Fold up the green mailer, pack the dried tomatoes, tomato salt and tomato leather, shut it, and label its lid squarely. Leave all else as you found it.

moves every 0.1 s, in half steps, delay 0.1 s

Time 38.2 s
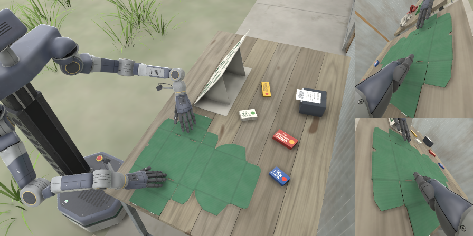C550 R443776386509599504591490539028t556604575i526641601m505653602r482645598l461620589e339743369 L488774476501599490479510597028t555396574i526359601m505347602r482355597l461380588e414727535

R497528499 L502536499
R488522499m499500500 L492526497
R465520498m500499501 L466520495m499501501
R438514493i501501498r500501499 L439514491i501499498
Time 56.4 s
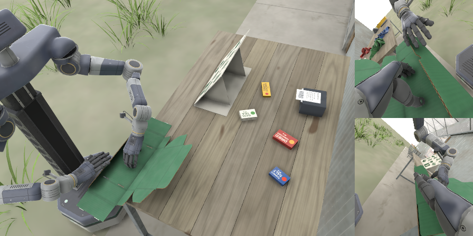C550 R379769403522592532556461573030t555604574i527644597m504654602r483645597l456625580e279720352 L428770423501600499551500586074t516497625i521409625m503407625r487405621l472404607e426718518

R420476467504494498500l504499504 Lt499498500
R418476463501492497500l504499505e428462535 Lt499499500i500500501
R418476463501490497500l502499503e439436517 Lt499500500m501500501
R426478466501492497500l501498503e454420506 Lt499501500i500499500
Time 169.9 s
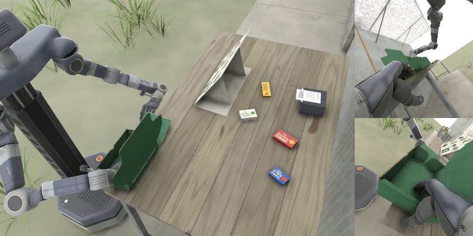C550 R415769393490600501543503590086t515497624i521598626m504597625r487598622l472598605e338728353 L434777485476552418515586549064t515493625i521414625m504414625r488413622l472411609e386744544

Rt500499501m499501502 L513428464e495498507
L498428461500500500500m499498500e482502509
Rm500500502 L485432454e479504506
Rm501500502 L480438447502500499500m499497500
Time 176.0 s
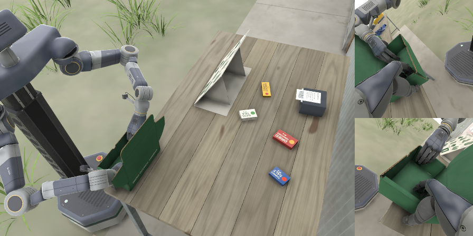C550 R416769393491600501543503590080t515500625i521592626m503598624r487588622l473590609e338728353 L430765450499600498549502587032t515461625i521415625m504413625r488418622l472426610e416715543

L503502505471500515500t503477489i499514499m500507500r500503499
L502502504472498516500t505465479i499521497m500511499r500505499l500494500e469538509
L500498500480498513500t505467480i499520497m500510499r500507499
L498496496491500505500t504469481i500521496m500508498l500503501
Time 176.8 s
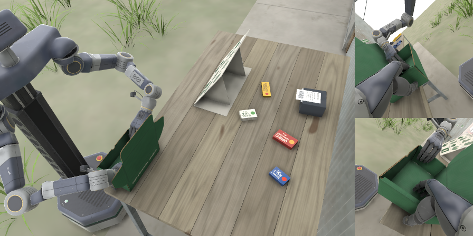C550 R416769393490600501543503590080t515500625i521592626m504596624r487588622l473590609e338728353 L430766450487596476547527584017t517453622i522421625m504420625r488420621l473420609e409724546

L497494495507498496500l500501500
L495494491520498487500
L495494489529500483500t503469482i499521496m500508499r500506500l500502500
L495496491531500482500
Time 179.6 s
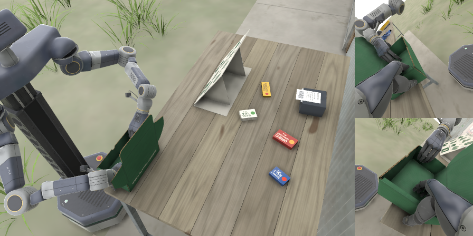C550 R415769393490600501544503590080t515499625i521592626m503595624r487588622l473590609e338728353 L431766451501600501549499587004t515446622i521428624m505427624r488428621l472426609e418712543

L495520491532498484500e541454461
L495526491532498484500
L496528493534500483500
L496528493532500484500l500501500
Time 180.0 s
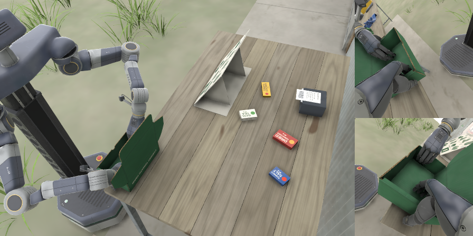C550 R415769393490600501544503590080t515499625i521592626m503595624r487588622l473590609e338728353 L431766450513597522547474584004t516447623i521429624m504428623r487429621l473425609e426703534

L498526496520500487500
hold
hold
R496502500 L500516500497498504500
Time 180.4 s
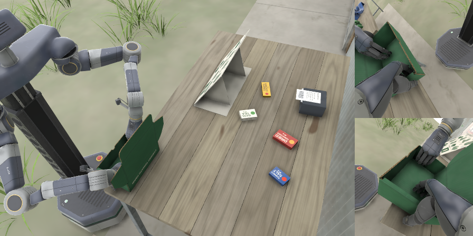C550 R415769393490600501544503590080t515499625i521592626m503595624r487588622l473590609e338728353 L430766450517595528546468582005t516448623i521429624m504428623r487429621l473426609e428701531

R496492500 L501510502488498508500
R496484502 L499506503482498509500r500502500l500499500
R499476503 L499500503480498510500e478522531
R498474501t500496500i500505500m500505501r500510500l500508497 L499494503479498511500
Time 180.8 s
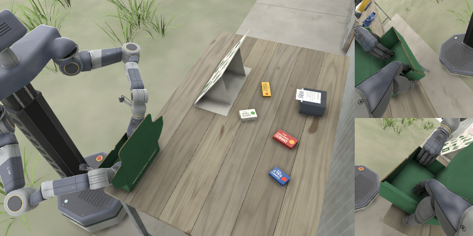C550 R415766393489599500543505590078t515500625i521592626m504593625r487588622l473590609e339726352 L431766450508599514548484586004t516446622i521428625m504427624r487427621l473425609e423706538

R499472498e507480492 L503490501480498510500t505469480i499518495m500506498r501505499l500501500
R510464493 L516492496488500506500
R522454486 L532498493t504470481i499520495m500508498r501507498
R529450485 L543502492
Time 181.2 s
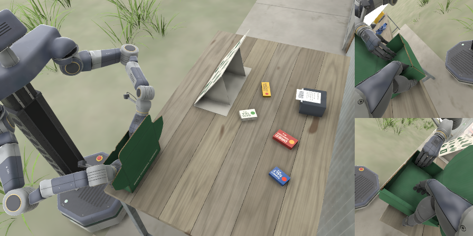C550 R418758391489599500543505590087t515496625i521597626m504598626r487598622l473597606e342721351 L434765449502600504548495587004t516445622i521427625m504426624r488427622l473426609e421710540

R529450485 L546502490
R527450486 L545500491501502497500
R527448486 L541500493t504471482i500521494m501507498r500504499l499499500e517494471
R527448486 L540500491e517490471
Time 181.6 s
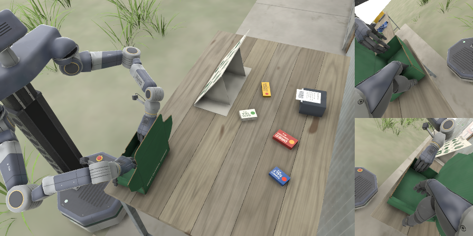C550 R425747388488599500543505590087t515496625i521597626m504598626r487598622l473597606e349714351 L445766447503600505549494587003t516445622i520426625m504427624r488428621l473426609e424709534

R526452485 L538500492500500500500e516494469
R515472490 L524500494e510498479
R504492498 L508500498499500498500e504500491
hold
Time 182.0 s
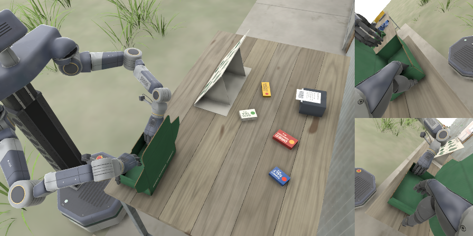C550 R429740386488599500543505590087t515496625i521597626m504598626r487598622l473597606e353709351 L451766446503600505550495587003t516445622i521426625m504427624r488428621l472425609e426708530

hold
L496498500
hold
R499478498498502496500t500493499i500505500m500507500r500507500l499506497 L498500501500500500500t501485492i500511498m500504499r500502500
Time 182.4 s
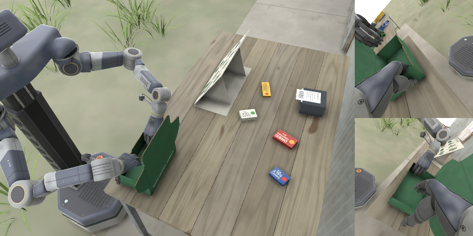C550 R428740386489599500543505590087t515496625i521597626m504598626r487598622l473597606e353709351 L450766446503600504550495587003t516445622i521426625m504427624r488428621l472425609e426708531

R501438497495508491500e501468488 Lt499500500i500501500m500501500r500500501
R503410496492510488500t500495499i500505499m500505499e499452485 Lt500501500i500499500m500499500r500498500l500498500
R504402498492510488500e503450489 Lt500502500i500497500m500497500r500497500l500497500
R504404498494510488500e505452493 L497482499t500503499i500496500m500496500r500496499l500495500
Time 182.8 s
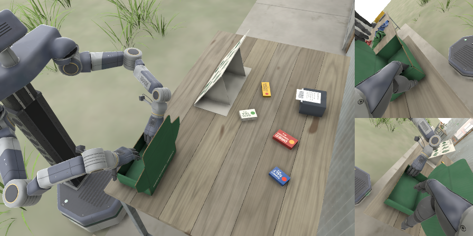C550 R430723385496600495549506587096t515489623i521603625m504604625r487605622l472603603e353700348 L450766446503600504550495587008t516448623i521424625m504425625r488426622l472424609e426709531

R505404497493510486500e504448494 L498450501t499514499i500492500m500492500r500492500l500494500
R504404495491510487500 L498428501t499532500i500485500m500484500r500485500l501489500
R504404495491510487500 L498424501t499539502i500479500m500478501r500480501l501485498
R511408495491510487500 L496422500500504500500t499540502i500479499m500479500r500479500l500483495e509462500
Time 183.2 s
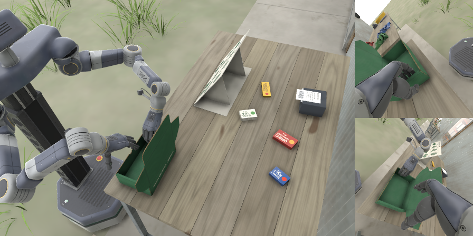C550 R432702384506599489557506582096t515489623i521603625m504604625r487605622l472603603e354688348 L450753446503600504550495587053t515475623i521408626m504408625r488410622l473410609e427702532

R521412489490512485500 L496418500496508497500t500527501m500486500e509458500
R537424479492514484500 L496414500493514495500t500515500m500493500r500492499l499493497e506466499
R553442468491512482500 L494414501487522493500i500501500m500499500r500499500l500499499e504468500
R568462461489512483500 L493414499485526492500i500503501m500503500r500503500l500502501
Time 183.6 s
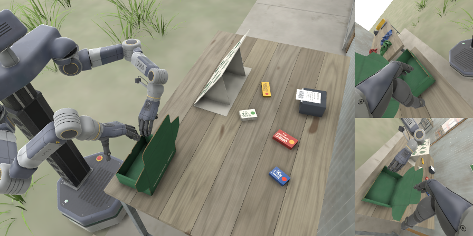C550 R441686379516597481565504576096t515489623i521603625m504604625r487605622l472603603e357677350 L450734446507600498559498581093t515502624i521395625m504394625r487396622l472399604e429694532

R575482457490512485500e530470528 L494414501486528489500i500505501m500505500r500506500l500503502
R578494456491510487500 L494416501486528489500i500506501m500506500r500506500
R579500453491510487500 L494416501484528490500i500506500m500506500l500502501
R578502456490510485500 L492416502484528490500e506472490
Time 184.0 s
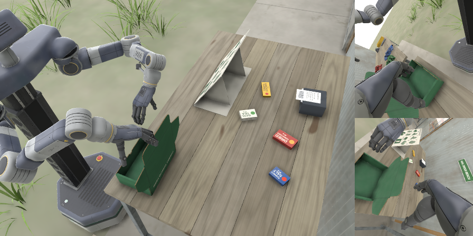C550 R459683369523593473571502570096t515489623i521603625m504604625r487605622l472603603e364672358 L449715445513598484575501567086t515503624i521403626m504401625r488403622l473403606e430689531

R578502456490510485500 L492416502486528489500
R561500465492508488500 L491416500486528489500
R527502482 L493418499484526490500e507468478
L493418499484526490500e506464477
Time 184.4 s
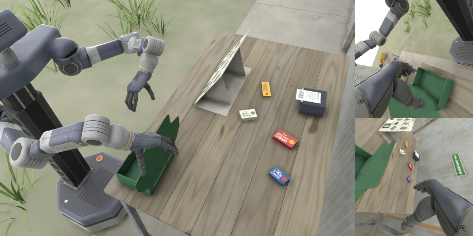C550 R472683362528590467575501566096t515489623i521603625m504604625r487605622l472603603e371669366 L448696445516594469587502549084t515503624i521404625m504403625r488403622l473404607e430682529

L491416500485528488500e505464475
L494434501488522490500e505472475
L496470500e503486485
hold
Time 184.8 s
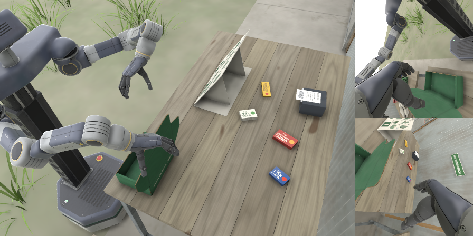C550 R472683361529590467575500566096t515489623i521603625m504604625r487605622l472603603e371669366 L447683445516590459594500535084t515503624i521404625m504403625r488403622l473404607e431676525

hold
R496498502 L498500501500500500500
hold
B501503499
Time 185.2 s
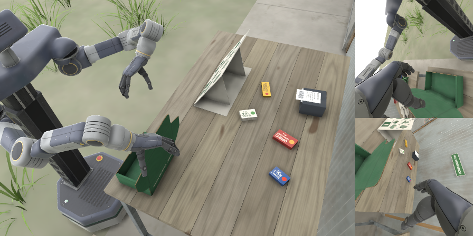C550 R472683361529590467575500566096t515489623i521603625m504604625r487605622l472603603e371669366 L448683445516590459594500535084t515503624i521404625m504403625r488403622l473404607e431676525

B503508499
B506513498
B509518497
B511524496
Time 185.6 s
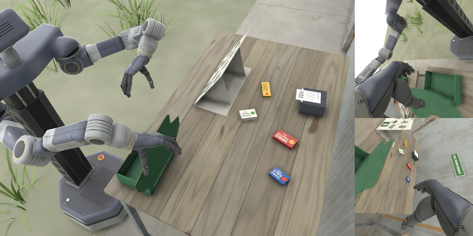C550 R475683364529590467576500566096t515489623i521603625m504604625r487605622l472603603e375669370 L451683447516590459594500535084t515503624i521404625m504403625r488403622l473404607e436676528

B513529495
B515534494
B517538493
B519542492
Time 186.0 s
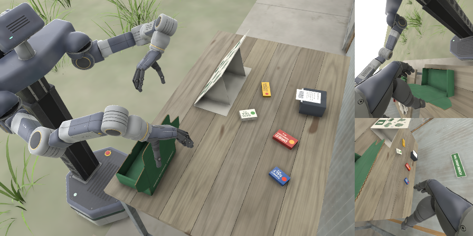C550 R486683371528590466577500564096t515489623i521603625m504604625r487605622l472603603e385669379 L464683455515590459594500533084t515503624i521404625m504403625r488403622l473404607e450676536

B521546492
B523550491
B524553490
B525556490
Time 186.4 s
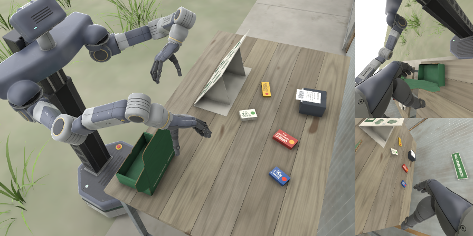C550 R505683383527590465579500562096t515489623i521603625m504604625r487605622l472603603e402669392 L485683467513590458595500530084t515503624i521404625m504403625r488403622l473404607e470676547

B527559490
B528562489
B529563489
B529564489
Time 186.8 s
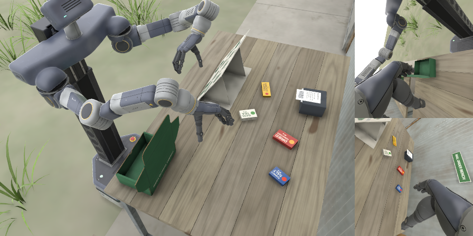C550 R523683394526590464581500559096t515489623i521603625m504604625r487605622l472603603e423669407 L506683479512590458596500527084t515503624i521404625m504403625r488403622l473404607e497676560

B530565488
B530566488
B530566488
B530565488
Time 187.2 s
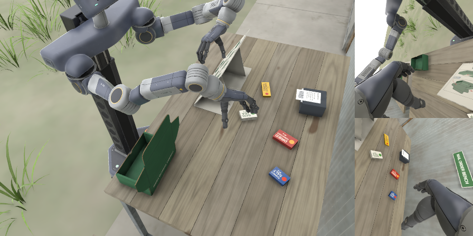C550 R548683408524590463583500556096t515489623i521603625m504604625r487605622l472603603e446669423 L535683493510590457597500523084t515503624i521404625m504403625r488403622l473404607e525676574

B529564489
B529563489
B528561489
B527559489
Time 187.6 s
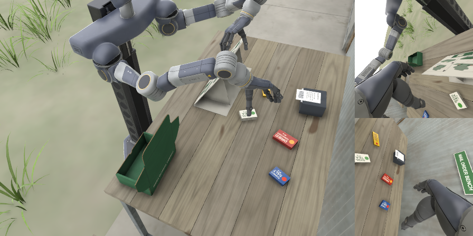C550 R571683418523590463585501553096t515489623i521603625m504604625r487605622l472603603e469669438 L560683505509590457598500520084t515503624i521404625m504403625r488403622l473404607e553676585

B525557490
B524554491
B523550491
B522547491
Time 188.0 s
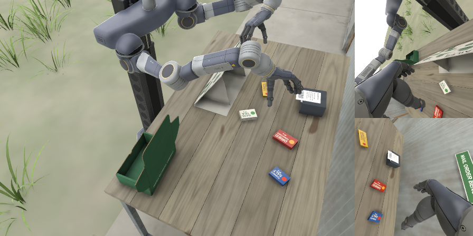C550 R587683426522590462586501551096t515489623i521603625m504604625r487605622l472603603e489669450 L579683513508590457599500517084t515503624i521404625m504403625r488403622l473404607e578676595

B519543492
R494500499 B517538493
B515534494
B513529495
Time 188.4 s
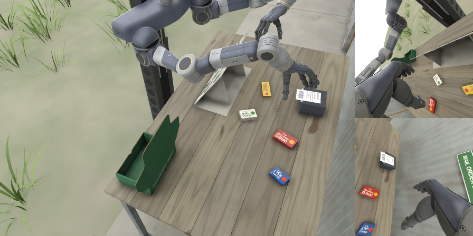C550 R601683432521590461587501549096t515489623i521603625m504604625r487605622l472603603e503669458 L595683519507590456599500515084t515503624i521404625m504403625r488403622l473404607e595676601

B511524496
B509519497
B507514497
B504509498
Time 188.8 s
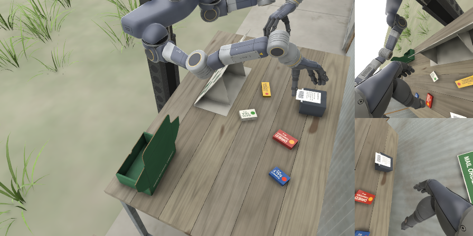C550 R609683435521590461588501548096t515489623i521603625m504604625r487605622l472603603e511669462 L603683522506590456599500514084t515503624i521404625m504403625r488403622l473404607e604676604

hold
hold
hold
hold
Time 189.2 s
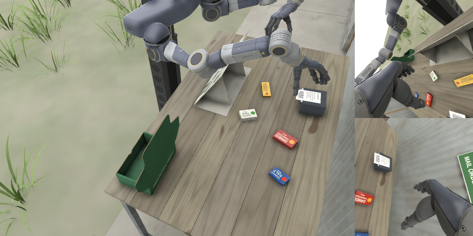C550 R609683435521590461588500548096t515489623i521603625m504604625r487605622l472603603e511669462 L603683522506590456599500514084t515503624i521404625m504403625r488403622l473404607e605676604

hold
hold
hold
hold
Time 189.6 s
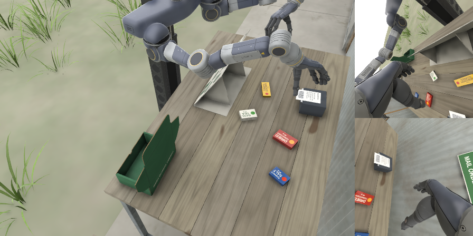C550 R609683435521590461588500548096t515489623i521603625m504604625r487605622l472603603e511669462 L604683522506590456599500514084t515503624i521404625m504403625r488403622l473404607e605676604

hold
hold
R497538503 L497538503
R495578504 L498578504e502550522
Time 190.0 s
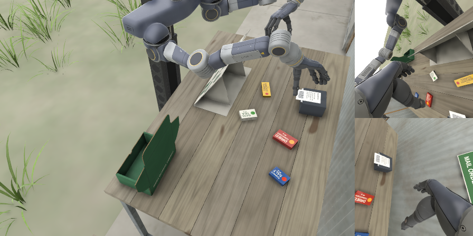C550 R609686436521590461588500548096t515489623i521603625m504604625r487605622l472603603e511672461 L603686522506590457599500514084t515503624i521404625m504403625r488403622l473404607e606678605

R497596503 L500592503e502558522
R497592503 L497590503
R495590504 L495590504e495556519
R494590505 L497590505e494548518
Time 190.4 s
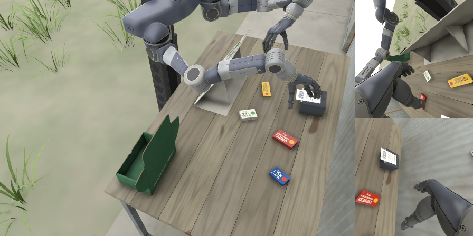C550 R609710436521590461588500548096t515489623i521603625m504604625r487605622l472603603e506686455 L604710523506590456599500514084t515503624i521404625m504403625r488403622l473404607e605691610

R494590505 L498588504e492552515
R495590504 L498590504500498500500e491552510
R498590504 L498590504e487552513
R497590503 L498590504e486550509
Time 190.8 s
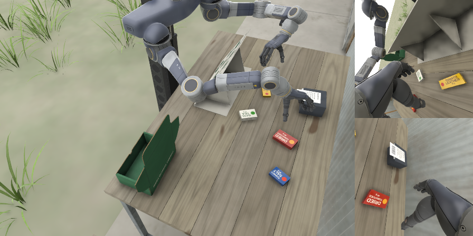C550 R609730437521590461588500548096t515489623i521603625m504604625r487605622l472603603e502698455 L604730523506590456599500514084t515503624i521404625m504403625r488403622l473404607e603703614

R495590504 L497588505e485548507
R495590504 L495588504e485544504
R495590504 L497590503e484542503
R495584504500498500500 L498584504e484538500
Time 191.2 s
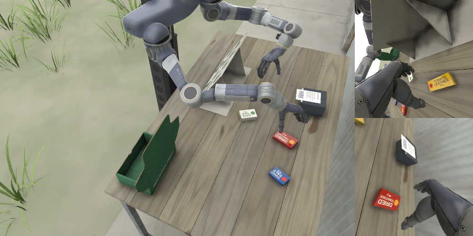C550 R608748437521590461588500548096t515489623i521603625m504604625r487605622l472603603e500709456 L603748524506590457599500514084t515503624i521404625m504403625r488403622l473404607e599713616

R497550503 L498550504
R498514501 L498514501
hold
hold
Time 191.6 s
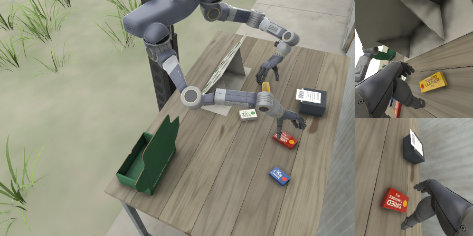C550 R608755438521590461587500549096t515489623i521603625m504604625r487605622l472603603e500712457 L604755524506590456599500514084t515503624i521404625m504403625r488403622l473404607e598716616

hold
hold
R497496503 L498496501
hold
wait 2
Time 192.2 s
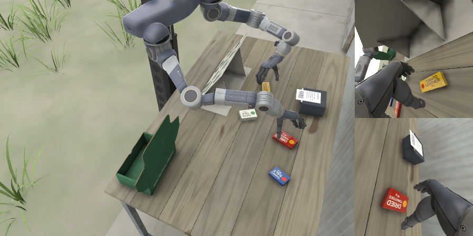C550 R608754438521590461587500549096t515489623i521603625m504604625r487605622l472603603e500712457 L604754524506590457599500514084t515503624i521404625m504403625r488403622l473404607e598716616

R498522501t500504501i500497500m500494500r500496500l500496502 L497524500t500495500i500506500m500505500r500505500l500505502
R497544503i500497500 L497550497
R495550504t500507501i500498500m500494501r500496500 L497552497t500495500i500505500m500505500r500505500l500505502
R497542503t500505500i500502499m500494500r500496500 L497542500t500495500i500505500m500505500r500505500l499505501
